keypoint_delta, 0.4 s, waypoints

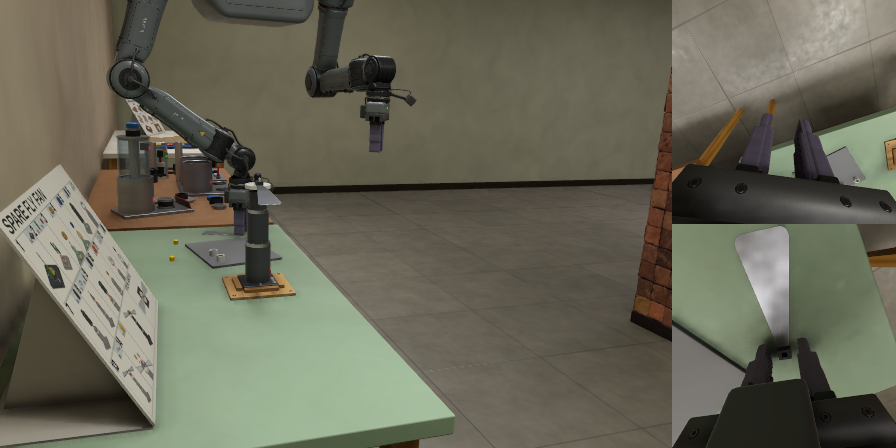R -265 420 1674, 0 100 0, 8 0 100, 31. L 116 164 1632, 0 100 1, -25 0 -97, 27. Base. Camera 438, 1 23 97, 100 -3 0

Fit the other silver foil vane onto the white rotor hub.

R500503500502500530497500469 L500500500 B500500500
